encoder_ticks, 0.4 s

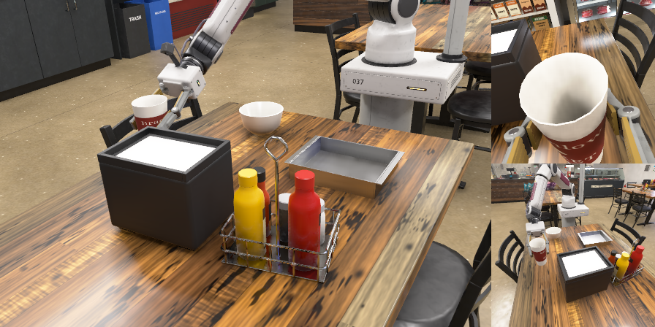R joints 34 58 82 -63 -38 38, 768 -323 125, 91 5 -42, 6 -100 1, 66. Camera 1496 419 519, -74 -49 -45, -53 84 -5
2436,2707,2981,1335,1614,2484,66

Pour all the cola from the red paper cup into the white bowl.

2543,2635,3174,1260,1465,2276,63
